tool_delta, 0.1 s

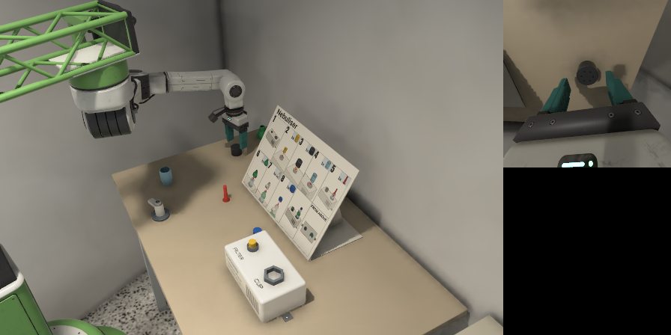R -101 944 1454, 0 100 0, -66 0 75, 67. Base. Camera 1758, -3 59 81, 100 5 0

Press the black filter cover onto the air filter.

R500500500 B500500500
